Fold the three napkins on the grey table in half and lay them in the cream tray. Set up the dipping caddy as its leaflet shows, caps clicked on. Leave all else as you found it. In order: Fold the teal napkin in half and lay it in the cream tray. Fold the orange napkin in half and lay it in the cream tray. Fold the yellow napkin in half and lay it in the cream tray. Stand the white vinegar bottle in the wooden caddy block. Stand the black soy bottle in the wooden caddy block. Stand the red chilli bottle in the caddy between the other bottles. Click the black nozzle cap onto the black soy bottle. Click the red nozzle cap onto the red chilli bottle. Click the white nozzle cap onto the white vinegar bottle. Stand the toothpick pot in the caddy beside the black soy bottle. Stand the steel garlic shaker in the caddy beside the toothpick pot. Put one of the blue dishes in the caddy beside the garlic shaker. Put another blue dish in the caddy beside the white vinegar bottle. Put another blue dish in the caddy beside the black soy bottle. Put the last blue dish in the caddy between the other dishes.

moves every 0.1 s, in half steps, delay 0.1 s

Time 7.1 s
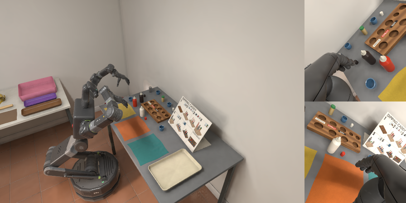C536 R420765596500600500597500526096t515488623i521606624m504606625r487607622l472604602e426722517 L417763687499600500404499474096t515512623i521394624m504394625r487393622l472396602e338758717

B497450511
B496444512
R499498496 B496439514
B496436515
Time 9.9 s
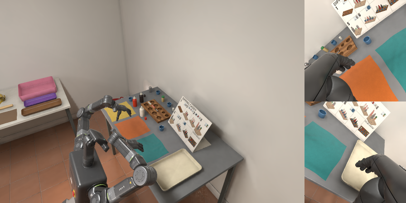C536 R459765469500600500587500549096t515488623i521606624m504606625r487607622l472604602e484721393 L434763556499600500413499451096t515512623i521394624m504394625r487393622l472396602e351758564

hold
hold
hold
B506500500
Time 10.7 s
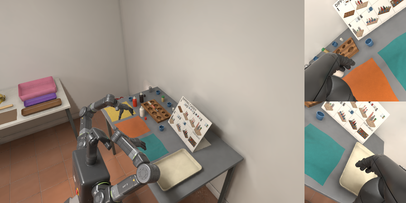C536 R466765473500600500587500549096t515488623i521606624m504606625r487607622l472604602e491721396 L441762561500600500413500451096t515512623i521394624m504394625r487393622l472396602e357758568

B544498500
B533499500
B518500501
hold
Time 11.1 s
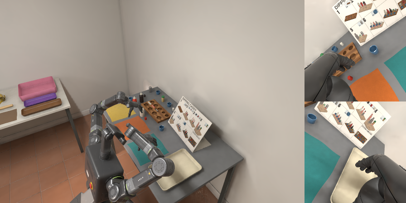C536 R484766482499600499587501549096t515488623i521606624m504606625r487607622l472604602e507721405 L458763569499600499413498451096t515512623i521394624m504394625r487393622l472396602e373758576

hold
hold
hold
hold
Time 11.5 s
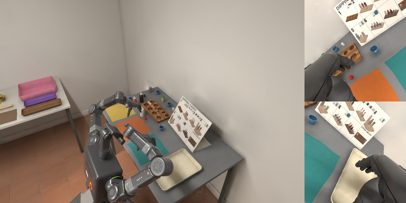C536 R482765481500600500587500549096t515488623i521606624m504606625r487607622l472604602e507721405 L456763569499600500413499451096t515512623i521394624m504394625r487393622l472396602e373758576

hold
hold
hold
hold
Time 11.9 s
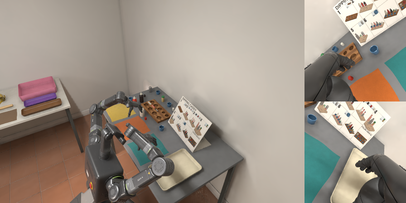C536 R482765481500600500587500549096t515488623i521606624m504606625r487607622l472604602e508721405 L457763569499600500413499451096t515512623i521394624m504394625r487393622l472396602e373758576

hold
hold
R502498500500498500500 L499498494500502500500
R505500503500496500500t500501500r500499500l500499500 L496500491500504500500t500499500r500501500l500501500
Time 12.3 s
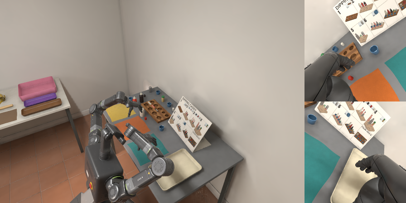C536 R482765482500600500587500549096t515488623i521606624m504606625r487607622l472604602e508721405 L457763569499600500413499451096t515512623i521394624m504394625r487393622l472396602e373758576

R510502508500492500500t500505502i500497501m500498500 L495502487500508500500i500501500m500501500
R515506513500488500500t500501501i500498501r500498500l500499501 L494506483500512500500t500498501i500502501m500502500r500502500l500501501
R523508520502482500500t500501500m500498500 L492508475500518500500r500502500l500502502
R528512527502478500500t500501500i500498500m500498500r500498500 L489512470500524500500t500497501i500503501m500504500r500503500l501504502
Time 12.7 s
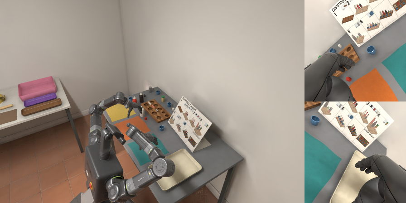C536 R485766484500600499583500556096t515491624i521603625m504605625r488605622l472603603e510724405 L456764566499600500409499458096t515510624i521396625m504395625r488395622l472397603e372760576

R532514534502472500500t500505501r500498500l500498501 L488516464500528500500m500503500l500502501
R535516539500468500500t500503501m500497500r500498500l500499500 L487520460500532500500t500496500i500504500r500502500l500501501
R536520543500464500500t500505501i500503499m500499500r500496500l500497502 L488522454500536500500t500496501i500502500r500503500
R537522545500462500500t500513502i500499500m500497500r500495500l500497502 L489522451500538498500t500487502i500506501m500503500r500505500l500501500
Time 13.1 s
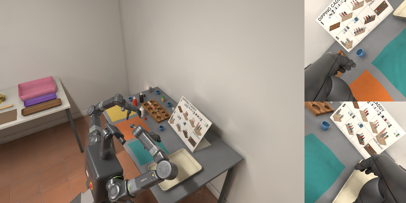C536 R491769491500600499572501569091t515494625i521598627m504602625r488602622l472601604e513730406 L453768560499600500403499475092t515506624i521400626m504398625r488398622l472401605e369762576

R535522546502462500500t500502500i500501499m500495500l500500501 L491524451500538498500t500498500i500502500m500505500
R533522546502462500500t500501499i500502499m500495500r500496500l500498501e517538513 L493526450500538500500t500492501i500505501m500502500r500505500l500502501
R527524547502462500500i500505498m500495500r500497500l500496502 L495526450500538500500t500504499i500499499m500502500r500502500
R525524548502462500500t500501499i500502498m500495500r500495500l500495502 L497526449500538500500t500499499i500503499m500505500r500504500l500503502
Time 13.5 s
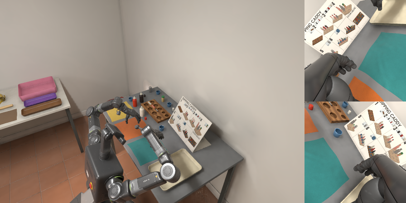C536 R499775502500600499549501587081t515499625i521595627m504597625r488596622l472597606e519740409 L452774550499600500400499504081t515499626i521405626m504402625r488404622l472403606e365765575

R521524547502462500500t500501500i500499498m500499500r500499500l500499501 L497524451500538500500i500502499l500501500
R518524545502462500500t500511501i500501500m500497500r500499500l500499500 L499526451500540500500t500498499i500505500m500505500r500505500l500502501
R514526544502460500500t500503500i500504499r500498500l500498501 L501528451498540500500t500496500m500501500l500503501
R511524543502464500500t500502500i500499499m500496500r500496500l500497501 L504526454498536500500t500485501i500509501m500505500
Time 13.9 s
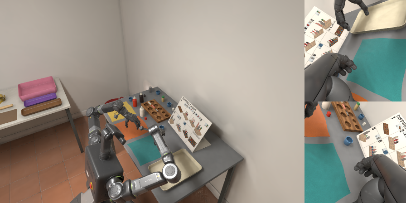C536 R502779510500600500528500596075t515505625i521597627m504594625r488594622l472593608e521746412 L452778542499600501404499526076t515499624i521408625m504407625r488408622l473406608e365766575

R506516527500476500500i500494499 L503516469500524498500t500498500i500501500m500502500
Ri500495498 Lt500494500i500503500m500502500
R500498498t500508500i500502500m500497500 Lt499506499i500497499
R499496496502500500500t501523499i500495502m500493500 Li500498500
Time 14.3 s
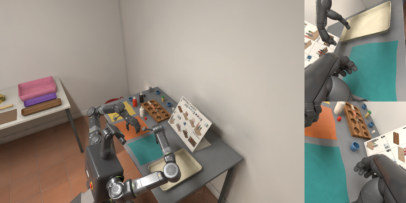C536 R504782515500600499514501599071t515504625i521592625m504590625r488591622l472592608e521751417 L452782537500600500408500540065t515491625i521412626m504410625r488409622l473408608e366766576

Rt500501500i500497500m500499500 L500498498t500505500
Rt500491500m500502500
R499498496m500504500
R497496495 L499496496
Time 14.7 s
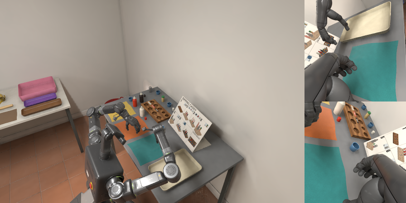C536 R504782515500600500514500599068t515506625i521589626m504589625r488591622l472592608e522751417 L452782537500600500408500539072t515496625i521410626m504410625r488409622l473408608e366767576

hold
hold
hold
R503508514500486500500t500501500i500498500m500498500r500498500l500498501 L504510481500514500500t500498500i500502500m500502500r500503500l500502501e507496503
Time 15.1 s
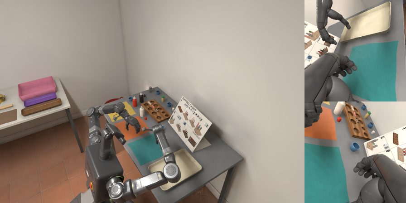C536 R503782515500600500514500599070t515504625i521590626m504590625r488591622l472592608e522751416 L452781537500600500408500539072t515496625i521410626m504410625r488409622l473408608e366766576

R503518532500472500500t500503500m500499500r500495500l500496501 L506522464500530500500t500495500r500505500l500504501e515494505
R502528545500462500500t501517499i500492500m500495499 L510530451500538502500t501482499i500509500m500505499
R500530545500460500500t500502500i500497500m500496500l500496500 L512530450500540500500t500497500i500503500m500504500r500503500l500505500
R497530544500460500500t500502500i501496500m500495501r500497500 L514528452500538500500t500499500i500504500m500505500r500503500
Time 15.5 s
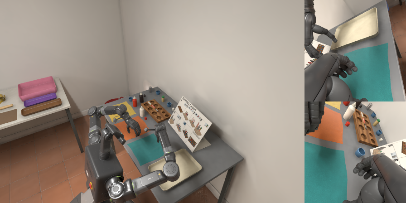C536 R504786521500600500496500600057t516513625i521584626m504587625r488586622l472587609e521755421 L454786531499600500417499556057t516486624i521416626m504414625r488414622l473412609e369766576

R493528543502462500500t500504499i500496499m500497500r500496500l500497500 L516528451500538498500t500496500i500503500r500504500l500503500
R491526541502464500500t500500499i500499500m500498500r500498500 L516528453500536500500t500499500i500501500r500502500l500502500
R490526537502466500500t500503500i500497500m500497500r500496500l500497500 L517528455500536500500t500497500i500502500m500501500r500504500l500503500
R488524531500470500500t500513499i500491500m500494500 L516524462500530500500t500486498i500509499m500506500
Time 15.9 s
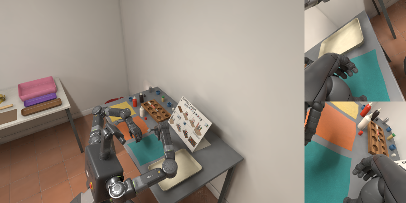C536 R503793531500600500468500595053t516513624i521582625m504582625r488583622l472584609e518763433 L457792521500600500436500577053t515485625i521418626m504417625r488418622l473417609e380766578

R488520527500474500500t499502500i500497500m500496500r500497500l500498500e480514541 L515522466500526498500t499500500i500504500m500504500r500503500l500502500
R488516521500478500500t500506500i500497500e483508534 L512516473500520498500t500494499i500504500
R491512516502484500500t500494500i500503500r500499500l500499500 L509512477500516500500t500507500i500498500r500501500e525498503
R492508510502488500500t500496500 L506506482500512500500
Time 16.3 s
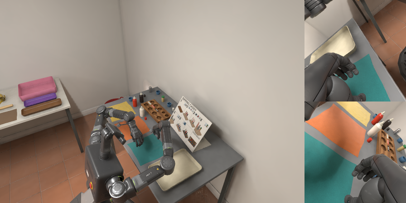C536 R501796535500600499455500589042t515520624i521577625m504578625r488580622l472582609e516765439 L459796516500600500447500585042t515480624i521423625m504421625r488420622l473419609e386767579

R495502505 L506502489500508500500
R496500501
R500498500500500500500
R500498498
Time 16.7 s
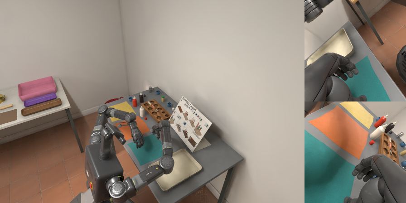C536 R500797537500600500452500588047t515516624i521579625m504578625r488579622l472581609e515766441 L460797515500600500451500587048t515484624i521422625m504421625r488421622l473419609e389766579

hold
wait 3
L497496497
hold
hold
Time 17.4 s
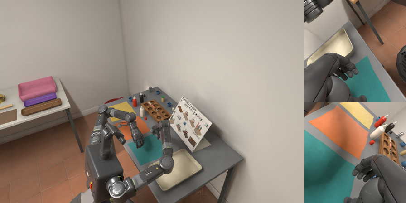C536 R500797537500600500452500587047t515516624i521579625m504578625r488579622l472581609e515766441 L460797515500600500451500587048t515484624i521422625m504421625r488421622l473419609e389766579

hold
R500512498 L501512496
R502526498 L501528496
R501548496 L502548498
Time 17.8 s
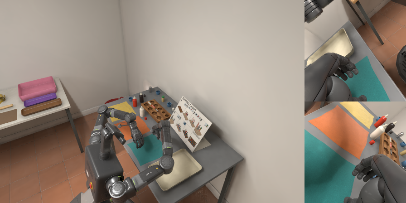C536 R500799537500600500452500587047t515516624i521579625m504578625r488579622l472581609e515766441 L460798514500600500451500587048t515484624i521422625m504421625r488421622l473419609e389766579

R503560495 L502560498
R501570496 L501568496
R502568498 L501568496
R502556498 L502558498
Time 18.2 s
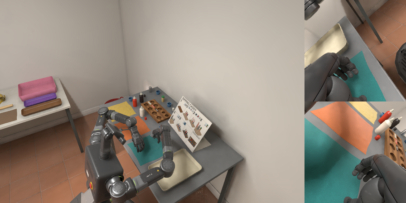C536 R501811537500600500452500587047t515516624i521579625m504578625r488579622l472581609e516773440 L461810514500600500451500587048t515484624i521422625m504421625r488421622l473419609e388770579

R502540498 L502542498e498510500
R501520496e500508500 L502520498
R499506496 L500506498
hold
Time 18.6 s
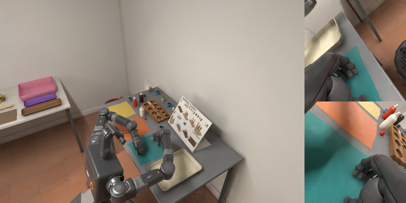C536 R501818537500600500452500588047t515516624i521579625m504578625r488579622l472581609e516778440 L461818514500600500451500587048t515484624i521422625m504421625r488421622l473419609e388773579

hold
hold
R500500498 L500500498
R500502498
R500504498 L499504496
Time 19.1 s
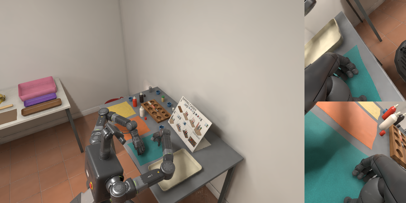C536 R501819537500600500452500588047t515516624i521579625m504578625r488579622l472581609e516778440 L461818514500600500451500587048t515484624i521422625m504421625r488421622l473419609e387773579

R500506498 L499506496
L500506498
R499504496 L500504498
hold
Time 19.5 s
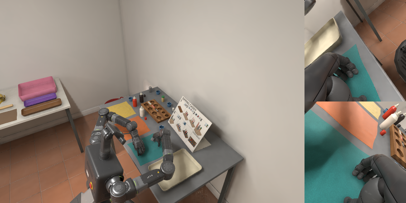C536 R501819537500600500452500587047t515516624i521578625m504578625r488579622l472581609e516779440 L461820514500600500451500587048t515484624i521422625m504421625r488421622l473419609e388773579

hold
hold
R500502498500500502500 L500500498498500498500t500500501
R499504496502500502500t500501500i500498500m500498500r500498500l500498500 Lt500498500i500502500m500502500r500502500l500502500
Rt501509500i500495500r500494500l500494500 Lt500491500i500504500r500506500l500506500
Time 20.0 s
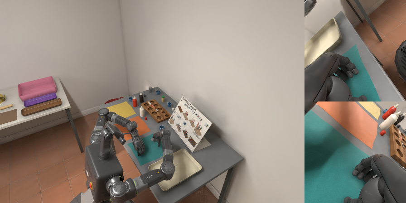C536 R501819537500600501452499587047t515515624i521578625m504578625r488579622l472581609e516779439 L461820514501600499451501587047t515484624i521422625m504422625r488421622l473419609e387774579

Rt501519497i500490499m500495499 Lt501480497i500510499m500505499
R500504498t502527495i500488498m500494499r500495500l500496500 Lt502473494i500513498m500506499r500505500l500504500
Rt500499500i500501500m500499500r499500500l500501500 Lt502480495i500509498m500506499r500504500l500504500
Rt500491502m500501501r500501500 Lt499513502i500494501m500499501r500498500l500499500
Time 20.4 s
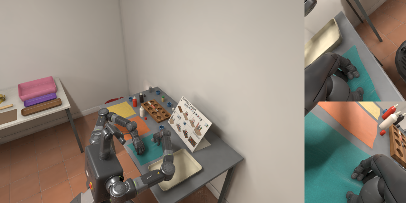C536 R502820536500600501452499587022t516533622i521568624m504573624r488573622l472575609e516779439 L461820514500600499451501587019t516464621i521433624m504427624r488427622l473425609e387774579

Rt499486503i500508502r500502500 L498498498i500490502
Rt500489502i500506501 Li500492502l500497500
Rt500489501i500502500 Li500495501
Rt500488501 Lt500508501
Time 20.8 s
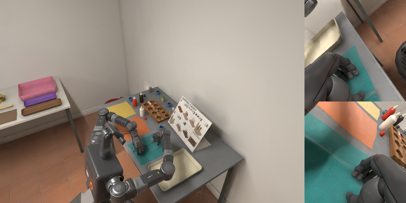C536 R501819537500600502451498587034t515526624i521575626m504574625r488575622l472577609e516779439 L461820514501600499451502587035t515476623i521427625m504426625r488425622l473424609e387774579

Rt500490501i500498500m500498500r500498500l501498500 Lt500504501i500501500m500502500r500502500l500502500
Rt500500501m500499500r500495500l501495500 Lt500498501i500503500m500501500r500507500l500506500
Rt501509498i500495499m500497499r500495500l500495500 Lt501491499i500506499m500502499
Rt501516497i500492499m500496499l500496500 Lt501485497i500509498m500504499
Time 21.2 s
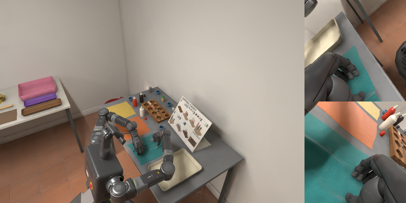C536 R501819537500600501452499587033t515525624i521573625m504573625r488571622l473573609e516779439 L461820514501600499451501587033t515476624i521429625m504427625r488430622l472428609e387774579

Rt501514497r500498500 Lt501488498i500506499r500502500l500502500
Rt500507499i500497500r500498500l500498500 Lt499509502i500496501m500500501r500496500l500496500
Rt499486503i500503501m500503501r500503500l500503500 Li500493501m500498501
Rt499486503i500502501m500501501r500502500l500502500 Lt499511502i500494501m500500501r500498500l500498500
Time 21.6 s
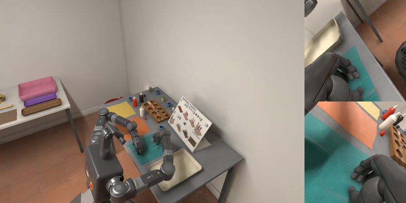C536 R501820537499600502452498587021t515533623i521569625m504570625r488569622l472571609e516779439 L461820514501600498451502587026t515471624i521430625m504429625r488429622l472426609e387774579

Lt499509501i500498500
Rt500496501i500499500m500498500r500498500l500498500 Lt500504501i500502500m500503500r500503500l500503500
Rt500501500i500498500m500499500r500494500l500494500 Lt500498500m500501500r500505500l500505500
Rt501508499i500495499m500498499 Lt501489498i500506499m500503499
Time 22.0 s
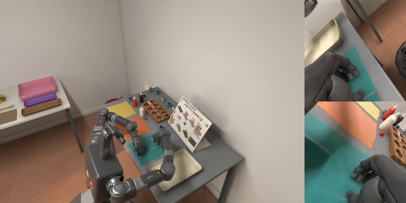C536 R501819537499600502452498587026t515528624i521569625m504570625r488569622l472571609e516779439 L461820514501600499451501587027t515472624i521429625m504431625r488431622l472429609e387774579

Rt501513497i500493498m500497499 Lt502480494i500510498m500505498l500503500
Rt501511497 Lr500502500l500502500
Rt500507499i500497500r500498500l500499500 Lt499511502i500498501m500499501r500498500l500498500
Rt500498501i500501501l500498500
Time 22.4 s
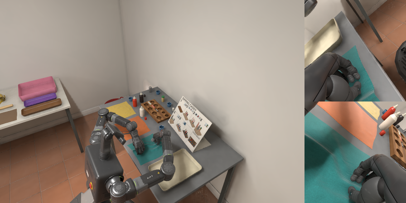C536 R501820537499600501452498587011t516538621i521563624m504567624r488565622l472567609e516779439 L461820514501600499451502587004t517455619i521437624m504435624r488434622l472432609e387774579

Rt500498501i500501501r500498500 Lt498515504i500496502m500499501r500499500l500499500
Ri500500501m500499500r500498500l500498500 Lt499506502i500496502l500501500
Rt500501500l500498500 Lt500501501i500500501m500502500r500503500l500503500
Rt501508498i500496499m500497500 Lt500495499i500502499r500506500l500506500
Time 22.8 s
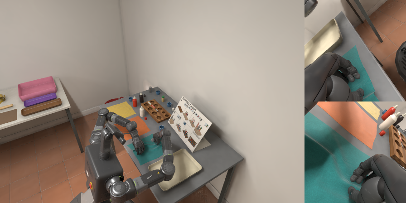C536 R501820537499600502452498587012t516537622i520562624m504566624r488563622l472565609e516779439 L461820514501600498451502587021t515470624i521435625m504433625r488433622l472431609e387774579

Rt501510497i500495499m500496500r500499500 Lt502482495i500509497m500505499r500506500l500506500
Rt499491502i501503501m500499501r500503500l500503500 Lt503474490i500514495m500507497r500505500
Rt498485504i501505502 Lt502481493i500510497m500505498l501502500
Rt498483504 Lt498515505i500493503m500498502r500496500l500496500
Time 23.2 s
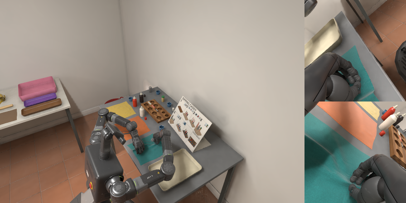C536 R501820537499600502452498587009t516538622i521561625m504564625r488563622l472565609e516779439 L461820514501600499451501587000t517453619i521443623m504439623r488439622l472437609e387774579

Rt499495502i500502501m500499501r500499500l500499500 Lt498516506i500494502m500497502r500498500l500498500
Rt500503500i500498500m500499500r500494500l500494500 Lt499514505i500495502m500498502
Rt501510497i500495498m500497499 Lt500506502i500496502
Rt501512497i500493498m500496499r500495500l501495500 Lt500506501
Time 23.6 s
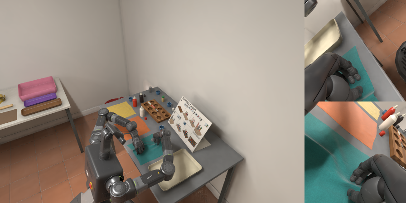C536 R501819536500600501452499587012t515534624i521561625m504563625r488560622l472562609e516779439 L461820514501600499451502587012t515465624i521439625m504438625r488437622l472435609e387774579

Rt501512496i500494498m500497499r500497500 Lt500503501i500500501m500502500r500502500l500502500
Rt502514495i499492498m500496499 Lt500496499i500502499r500506500l500506500
Rt502514494i499492497m500495498l500499500 Lt501488497i500505498m500503499
Rt501511496i499493498m500496499r500499500l500499500 Lt502484495i500508497m500504498l501505500
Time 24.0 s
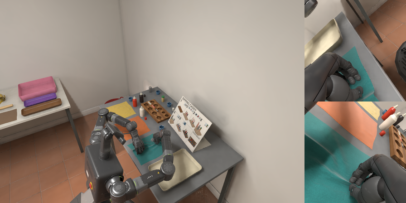C536 R501820537500600502451498587001t516543621i521557624m504560624r488557622l473560609e516779439 L461820514501600498451502587010t515464623i521439625m504439625r488441622l472439609e387774579

Rt501508497i500494498r500499500l500498500 Lt500505501i500499500m499500500r500497500l501497500
Rt501505499i500495499m500499500r500498500 Li500496502m500499501
Rt501506498m500498500 Lt499509503i500498501m500500501r500499500l500499500
Rt501510496i500493498m500497499l500499500 Lt500501501i500498501m500499501r500504500l500504500
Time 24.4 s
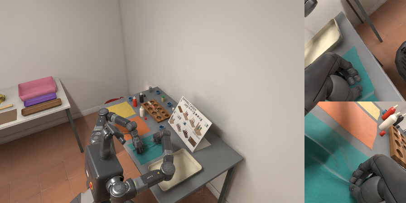C536 R501820537499600502452498587000t515543622i521557624m504559624r488556622l473558609e516779439 L461820514501600499451502587006t516463623i521442624m504441625r488440622l473437609e387774579

Rr500499500l500499500 Lt501488497i500504499m500502499
Rt501508497 Lt502478491i499510496m500505497r500504500l500504500
Rt501511496i499492498m500497499 Lt503474488i499513495m500507497
Rt503521490i499487495m500494498 Lt503479489i499513495m500507498
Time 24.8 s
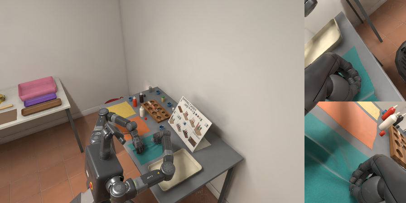C536 R501820537499600502452498587000t515543622i521557625m504559624r488555622l473557609e516779439 L461820514501600499451502587000t515452620i521444624m504445623r488445622l473443609e387774579

Rt503524488i499484494m501492497r500499500l500499500 Lt500511504i500498501m500497502r500498500l500498500
Ri499485494 Lt500506503i500501500m500497502r500501500l500501500
Rt504526486i499482493m501492497r500499500l500499500 Lt502494498i500507498m500501500r500502500l500502500
Rt504530483i499480491m500491496r500499500l500499500 Lt500501502i501502501m500503501r500505500l500505500
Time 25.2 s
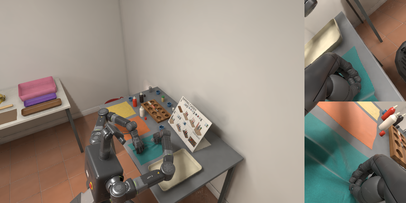C536 R501819537499600502452498587000t516544622i521557625m505557624r488554622l473556609e516779439 L461820514501600499451502587000t515457622i521444624m504444624r488445622l472443609e387774579

Rt504530482i498479491m500491496r500499500l500499500 Lm500503501r500505500l500505500
Rt504527484m500492497r500498500l500498500 Lt500502502i500503500m500503501r500505500l500505500
L498500498500500500500t500498501i500505500m500505500r500504500l500504500
Rt504520488m501491496 Lt500496501m500505500
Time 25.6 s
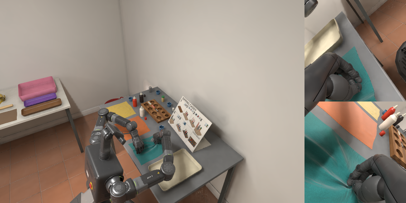C536 R501820537499600502452498587000t516558616i525547622m504554624r488552622l472554609e516779439 L461820514501600498451502587000t515457624i521446625m504447625r488451622l472449609e387774579

Rt503512493i496492496r500498500l500498500 Li500506499m500506500
Rt503510494 Lt501493498i499506498m500503499
Rm500495498 Lt503477490i498515494m501509496
Lt505463481i497522490m502512493
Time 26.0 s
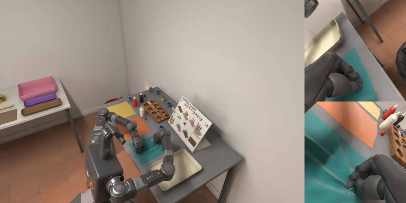C536 R501820536499600501452499587000t516564613i524544621m504551622r488550622l472552609e516780439 L461819514501600498451502587000t514455625i521448626m503450626r488453622l472451609e386774579

Lt506459476i497526487m502514492
Ri496493497 Lm502512493
Rt503509494 Lt507464478m503511494
Rm501496498
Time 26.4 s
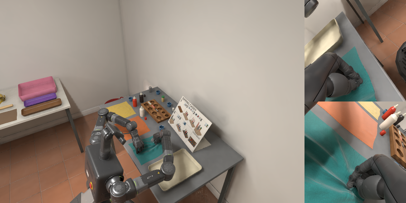C536 R501820536499600501452499587000t516564613i524544621m504550622r488550622l472552609e516780439 L461819514501600498451502587000t514449623i522448626m504453625r488453622l472451609e386774579

Rm501495498
Rt503509494r500499500l500499500 Lt506465479
hold
Rt503510494i495492496
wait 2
Rt503510493r500499500
